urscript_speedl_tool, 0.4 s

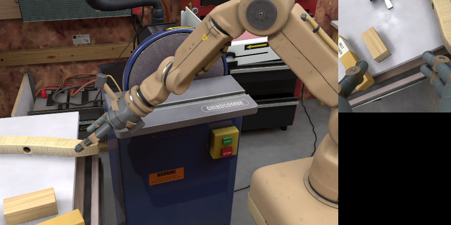R -170 490 654, -78 62 -3, 16 24 96, 66, tips 0 -41 122, 10 40 123, -10 40 123. Camera 629, -1 55 84, 100 1 0

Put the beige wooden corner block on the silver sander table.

speedl(in_tool([-0.018, -0.116, 0.156, 0.16, 0.12, -0.86]), a=5)
rq_move(96)
set_thumb([0.000, 0.000, 0.000])
set_index([0.000, 0.000, 0.000])
set_middle([0.000, 0.000, 0.000])
